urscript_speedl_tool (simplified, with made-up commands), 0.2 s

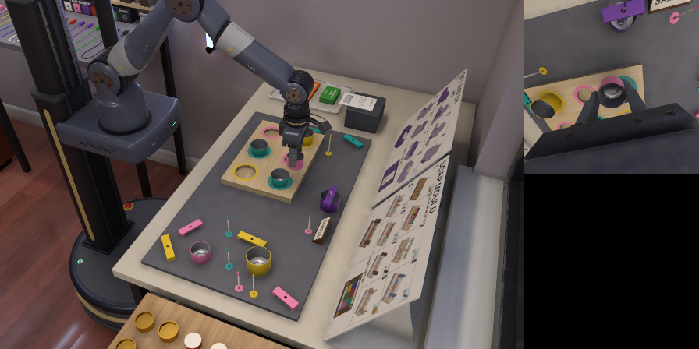R 93 853 1020, 2 100 -1, -31 0 -95, 47. Base. Camera 971, 0 67 74, 100 0 0

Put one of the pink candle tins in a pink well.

speedl(in_tool([-0.071, -0.216, 0.034, 0.00, 0.00, 0.00]), a=5)
rq_move(156)
set_base([0.000, 0.000, 0.00])
